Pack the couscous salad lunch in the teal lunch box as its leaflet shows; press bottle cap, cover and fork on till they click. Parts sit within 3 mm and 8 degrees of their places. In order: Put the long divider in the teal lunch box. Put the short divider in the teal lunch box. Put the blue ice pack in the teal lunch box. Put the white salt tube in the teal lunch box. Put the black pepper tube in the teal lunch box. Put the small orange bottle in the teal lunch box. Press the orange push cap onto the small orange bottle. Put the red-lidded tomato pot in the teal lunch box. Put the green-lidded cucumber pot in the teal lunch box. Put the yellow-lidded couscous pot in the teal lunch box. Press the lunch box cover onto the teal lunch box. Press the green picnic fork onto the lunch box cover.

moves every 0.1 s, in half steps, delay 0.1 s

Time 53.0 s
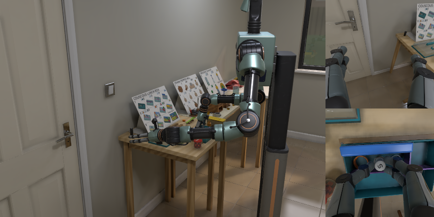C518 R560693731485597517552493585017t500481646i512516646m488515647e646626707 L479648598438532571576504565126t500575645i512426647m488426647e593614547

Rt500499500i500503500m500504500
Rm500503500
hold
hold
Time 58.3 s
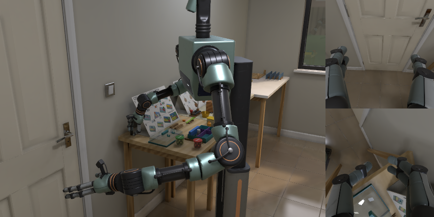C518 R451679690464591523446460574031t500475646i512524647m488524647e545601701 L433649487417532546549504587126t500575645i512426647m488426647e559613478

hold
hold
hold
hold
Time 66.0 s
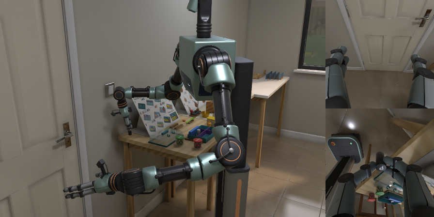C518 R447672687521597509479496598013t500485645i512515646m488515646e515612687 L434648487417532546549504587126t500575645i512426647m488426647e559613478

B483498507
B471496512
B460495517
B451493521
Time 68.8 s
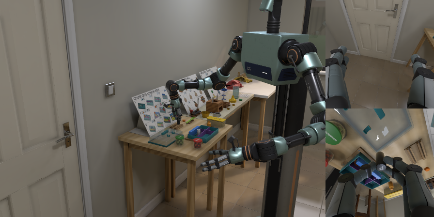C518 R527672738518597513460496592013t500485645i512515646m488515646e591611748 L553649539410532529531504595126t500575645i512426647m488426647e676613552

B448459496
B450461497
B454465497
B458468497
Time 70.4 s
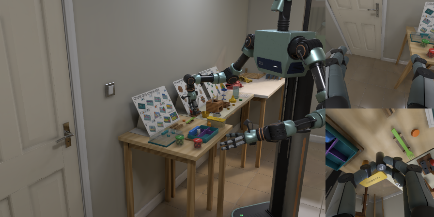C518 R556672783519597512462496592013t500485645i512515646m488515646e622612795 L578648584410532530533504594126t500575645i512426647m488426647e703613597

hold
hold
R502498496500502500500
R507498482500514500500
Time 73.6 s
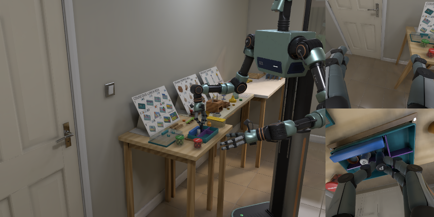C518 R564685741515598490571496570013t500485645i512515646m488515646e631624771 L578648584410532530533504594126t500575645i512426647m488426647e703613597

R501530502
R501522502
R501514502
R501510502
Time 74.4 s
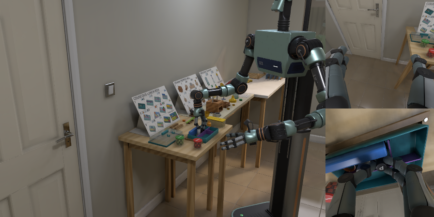C518 R564693741515598490571496570012t500485645i512515646m488515646e631625769 L578648584410532530533504594126t500575645i512426647m488426647e703613597

Rt500507497i500493498m500494498
Rt500503499i500498499m500498499
Rt500499500i500501500m500501500
Rt500498500i500502500m500502500
Rt500497500i500503500m500503500
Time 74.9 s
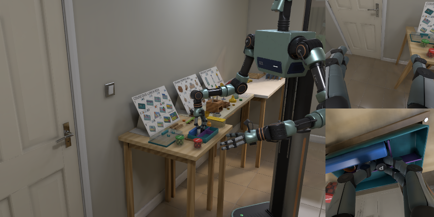C518 R564693741515598490571496570014t500484646i512516647m488515647e631625769 L578648584410532530533504594126t500575645i512426647m488426647e703613597

Rt500496500i500504500m500504500
hold
Rt500497500i500502500
hold
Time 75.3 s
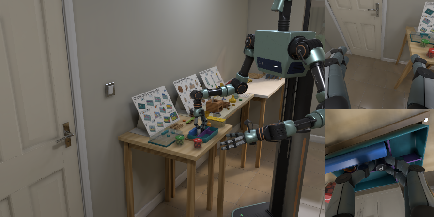C518 R564693741515598490571496570022t500480646i512520647m488519647e632625769 L578648584410532530533504594126t500575645i512426647m488426647e703613597

Rm500501500
hold
hold
R501474502500500503500
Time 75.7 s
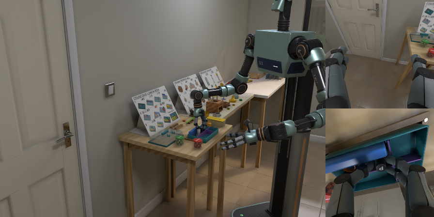C518 R564693741515598490571496570024t500479646i512520647m488520647e632625769 L578648584410532530533504594126t500575645i512426647m488426647e703613597

R504452505499500508500
R513460520501498522500
R525480539505496536500
R540488565508492540500
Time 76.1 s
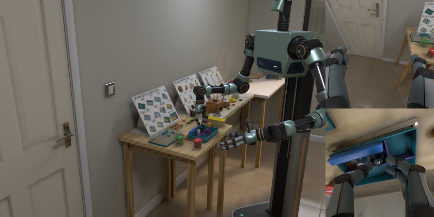C518 R566686744504600491571503571025t500479646i512520647m488520647e636625774 L578649584410532530533504594126t500575645i512426647m488426647e703613597

R551486587511486534500
R553486595515484516500
R550490595516486498500
R541490587514488482500
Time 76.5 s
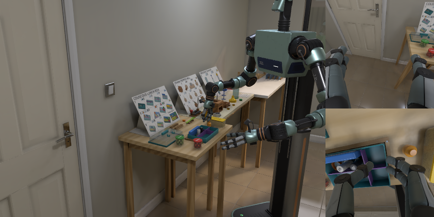C518 R576684762485599500562509578025t500479646i512520647m488520647e654617795 L579648584410532530533504594126t500575645i512426647m488426647e703613597

R535492574512490473500
R523500550508492474500
R514508525503496480500
R507506510501498489500
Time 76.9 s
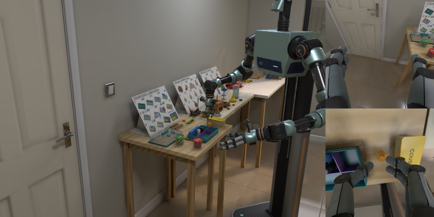C518 R582683776502600507557493582025t500479646i512520647m488520647e650607809 L578648584410532530533504594126t500575645i512426647m488426647e702614597

R504502502
hold
hold
R501522502
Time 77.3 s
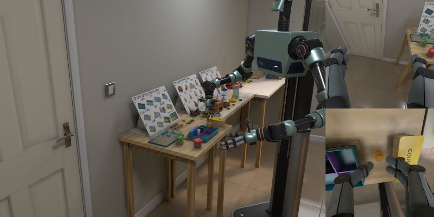C518 R583684776505600507556491582025t500479646i512520647m488520647e649608807 L578648584410532530533504594126t500575645i512426647m488426647e703613597

R501542502
R503542500
R503530500
R503514500
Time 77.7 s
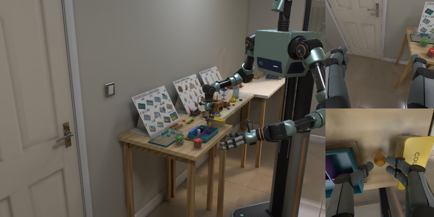C518 R583691776505600507556491582025t500479646i512520647m488520647e650612803 L578648584410532530533504594126t500575645i512426647m488426647e703614597

hold
hold
Rt500505500i500496500m500496500
Ri500495500m500495500
Rt500505500i500495500m500495500
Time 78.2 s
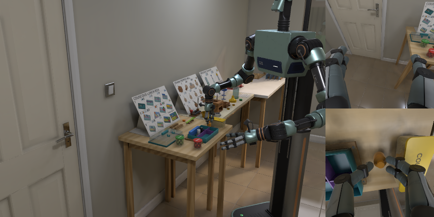C518 R583693776505600507556491582023t500479646i512520647m488520647e651613801 L578648584410532530533504594126t500575645i512426647m488426647e703613597

Rt500505500i500495500m500495500
Rt500505500i500495500m500495500
R501500502t500505500i500495500m500495500
Rt500505500i500495500m500495500
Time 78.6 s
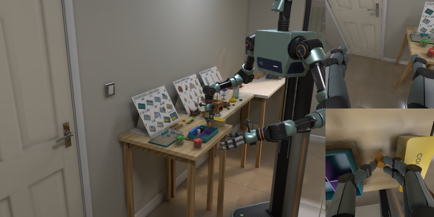C518 R583693776505600507556491582011t500486646i512514647m488514647e651613802 L578648584410532530533504594126t500575645i512426647m488426647e703613597

Rt500500499i500499500m500494500
Rt500503499i500497499m500498499
Rt500506497i500495498m500496498
Rt500510496i500494497m500496497
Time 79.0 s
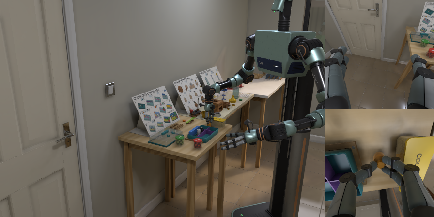C518 R583693777505600507556491582008t500486646i512512647m488511647e651613801 L578648584410532530533504594126t500575645i512426647m488426647e703614597

Rt500507497i500495498m500496498
Rt500508497i500494497
Ri500493497m500495498
hold
hold
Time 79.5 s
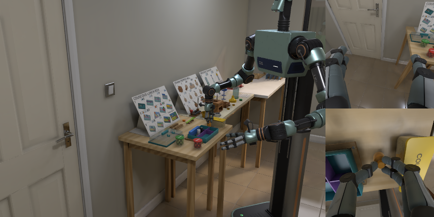C518 R583693777505600507556491582006t500488645i512512647m488511646e651613801 L578648584410532530533504594126t500575645i512426647m488426647e702614597

R500472497503500498500
R497446490506500495500
R485438461508500491500
R472442431509500488500t500508497i500492497m500494498
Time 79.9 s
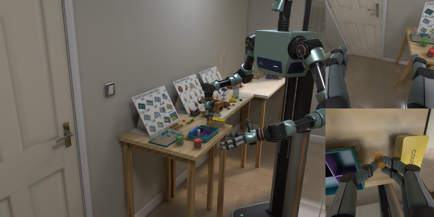C518 R582686775508599511556487582006t500489645i512512647m488511646e649613802 L578648584410532530533504594126t500575645i512426647m488426647e702614597

R458450406505500491500
R451460394
R447468392497500502500m500495498
R444472394492498509500
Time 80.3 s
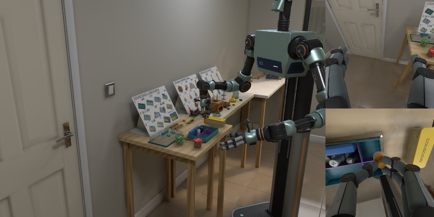C518 R572676754513598513555482582006t500489645i512512647m488510646e640624780 L578649584410532530533504594126t500575645i512426647m488426647e703614597

R445482399492498506500
R446492403495498504500
R450500412497496502500
R455506421498494504500
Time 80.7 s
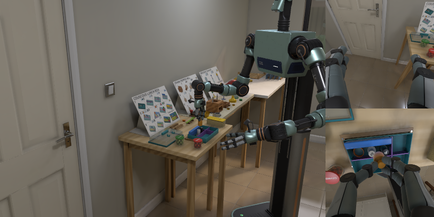C518 R560673732509599509554488583006t500489645i512512647m488510646e631626756 L578648584410532530533504594126t500575645i512426647m488426647e703613597

R468516442498496507500
R479524463498496507500
R492518483
R499504498500498503500
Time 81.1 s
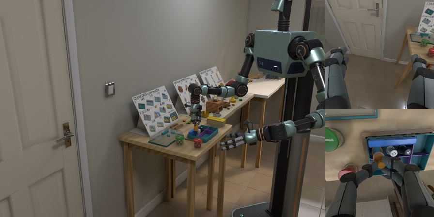C518 R553677721506600508552490585006t500489645i512512647m488510646e625624743 L578649584410532530533504594126t500575645i512426647m488426647e703613597

hold
hold
R500508503500500497500
R498518501501500494500
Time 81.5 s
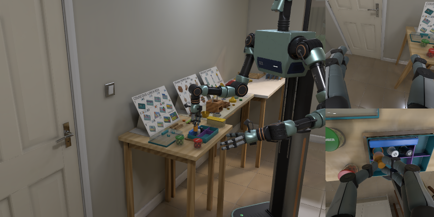C518 R553678721505600508551490585006t500489645i512512647m488510646e626624743 L578648584410532530533504594126t500575645i512426647m488426647e703613597

R498528501
R501536502
R502538503
R502538503
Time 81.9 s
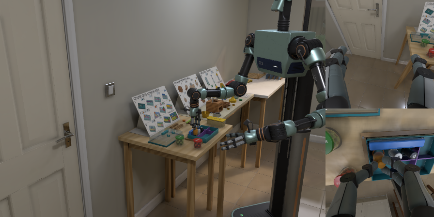C518 R553685721508599509551489585006t500489645i512512647m488510646e624623743 L578649584410532530533504594126t500575645i512426647m488426647e703613597

R502530503
R501520502
R501514502
R501508502
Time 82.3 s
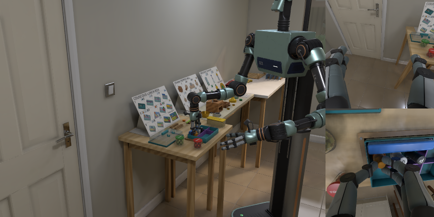C518 R553691721507599509551489585006t500489645i512512647m488510646e623623743 L578648584410532530533504594126t500575645i512426647m488426647e703613597

R501504502
hold
hold
Rt500506498i500494498m500496499
Rt500502499i500498499m500499499
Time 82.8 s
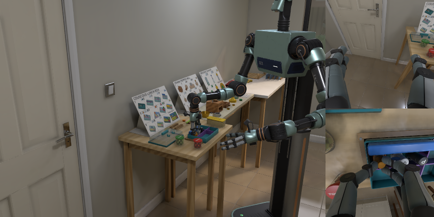C518 R553692721507599509551489585006t500489645i512512647m488510646e623623743 L578648584410532530533504594126t500575645i512426647m488426647e703613597

Rt500499500i500501500m500501500
Rt500498500i500502500m500502500
R501500502502500499500t500497500i500503500m500503500
Rt500496500i500504500m500505500
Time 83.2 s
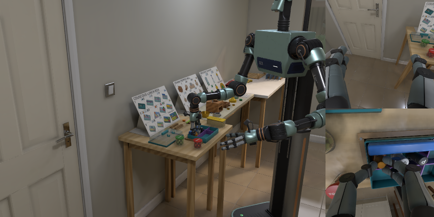C518 R553692721507599509551489585009t500487646i512514647m488512646e623623743 L578648584410532530533504594126t500575645i512426647m488426647e703613597

R501498502i500504500
Rt500497500i500502500
hold
Rm500501500
hold
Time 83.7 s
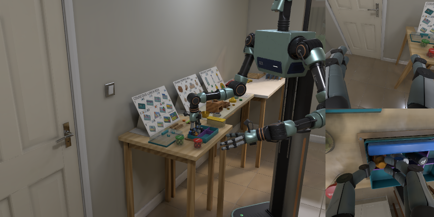C518 R553692721508599509551488585018t500482646i512518647m488517646e623623742 L578648584410532530533504594126t500575645i512426647m488426647e703613597

hold
R502472503498498504500t500492500i500507500m500508500
R500448510498492507500t500491500i500508500m500509500
R492450539498478514500
R482464575497466522500
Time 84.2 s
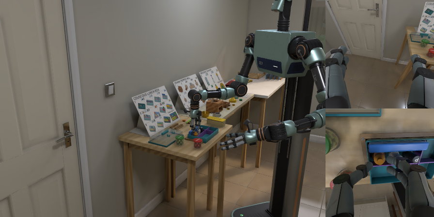C518 R552685722504600508547491588031t500475646i512523647m488523646e625624743 L578649584410532530533504594126t500575645i512426647m488426647e703613597

R475484605498464524500
R475504618500470523500
R493530619499476518500
R511546613499482516500
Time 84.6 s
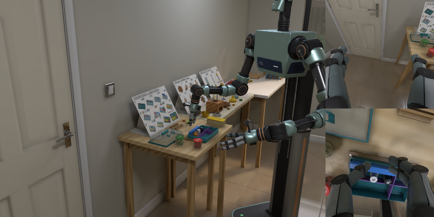C518 R547684744485599506526498597035t500473646i512525647m488526647e631626762 L579648584410532530533504594126t500575645i512426647m488426647e703613597

R509540617500490513500
R494520620502496509500
R482506625504502505500
R475502628504506499500
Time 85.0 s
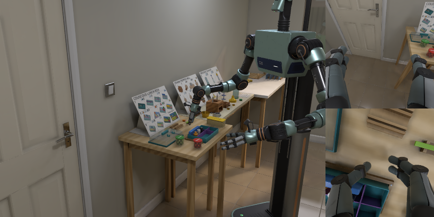C518 R547691769477597506519499598035t500473646i512526647m488526647e636621785 L579648584410532530533504594126t500575645i512426647m488426647e703613597

R471500626502510493500
R470498622500512487500
R475498612499512483500
R480498601497512480500
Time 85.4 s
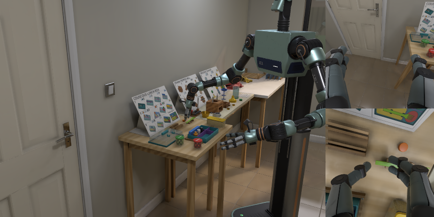C518 R541691796484598508527496596035t500473646i512526647m488526647e628612798 L578648584410532530533504594126t500575645i512426647m488426647e703613597

R484496578494512482500
R491496550492512483500
R497506525495508486500
R500514510497504492500
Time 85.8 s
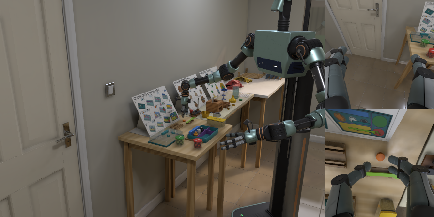C518 R538691811498600504534497594035t500473646i512526647m488526647e614606798 L578648584410532530533504594126t500575645i512426647m488426647e703613597

R503510500
hold
R502498499500500500500
hold
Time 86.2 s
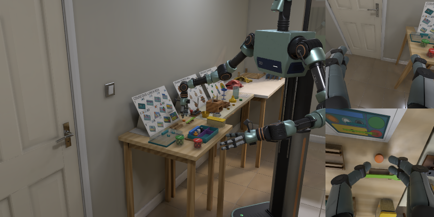C518 R538693811501600503535497594035t500473646i512526647m488526647e610605795 L578648584410532530533504594126t500575645i512426647m488426647e703613597

hold
hold
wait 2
R504498499
hold
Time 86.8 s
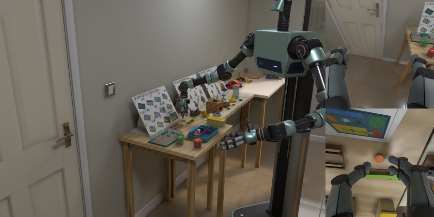C518 R538693811501600503535497594035t500473646i512526647m488526647e610605794 L578648584410532530533504594126t500575645i512426647m488426647e703613597

hold
hold
R500514497
R499530496
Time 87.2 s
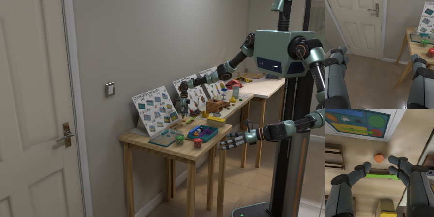C518 R538694811501600503535497594035t500473646i512526647m488526647e610605795 L578648584410532530533504594126t500575645i512426647m488426647e703613597

R500534497
R500526500
R502518499
R503510500
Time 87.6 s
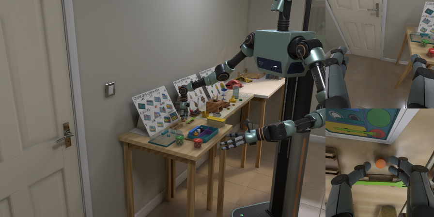C518 R537701810501600502535497594035t500473646i512526647m488526647e605605789 L578648584410532530533504594126t500575645i512426647m488426647e703613597

hold
hold
hold
R502498499502500499500t500505500i500494500m500495500
hold
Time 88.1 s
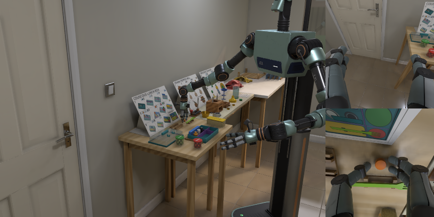C518 R538702810501600503535497594035t500473646i512526647m488526647e604605788 L578648584410532530533504594126t500575645i512426647m488426647e703613597

Rt500505500
Rt500505500i500494500m500495500
Rt500505500i500494500m500495500
Rt500505500i500494500m500495500
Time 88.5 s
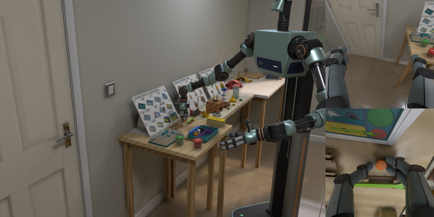C518 R537702810502600503535496594024t500479646i512519647m488521647e603605788 L578648584410532530533504594126t500575645i512426647m488426647e703613597

Rt500505500i500494500m500495500
Rt500501500i500499500m500495500
R503498500t500506498i500495498m500496499
Rt500516493i500487495m500489496
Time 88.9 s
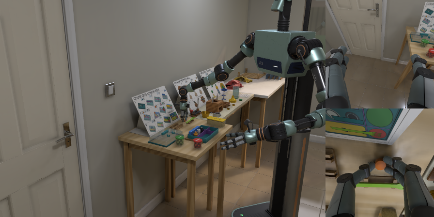C518 R537702810502600503535496594017t500482646i512515648m488517647e603605788 L578648584410532530533504594126t500575645i512426647m488426647e703613597

Rt500525487i500481491m500483492
Rt500526486i500480490m500481491
Rt500526487i500479491m500480491
hold
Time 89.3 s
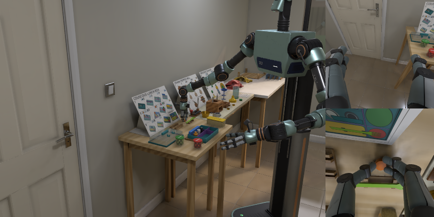C518 R538702810502600503535496594013t500485645i512513646m488516646e603605788 L578648584410532530533504594126t500575645i512426647m488426647e703613597

hold
R503484500i500480491
R502468496500498500500
R497452480502490499500
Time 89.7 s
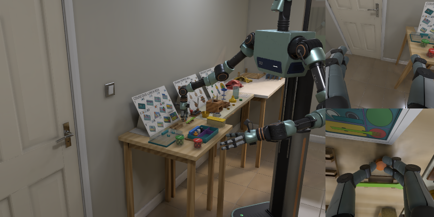C518 R538701810502600503535496594012t500485645i512513647m488516646e604605789 L578648584410532530533504594126t500575645i512426647m488426647e703613597

R495442458503480498500
R491440429502476499500
R489446410500476497500
R488452409499480498500
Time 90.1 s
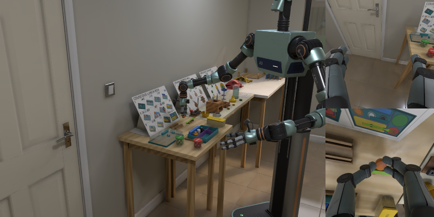C518 R536690802502600505524494597012t500485645i512513647m488516646e611608792 L578648585410532530533504594126t500575645i512426647m488426647e703613597

R492458420499488498500
R496464432498492501500
R500472447498494501500
R502484470
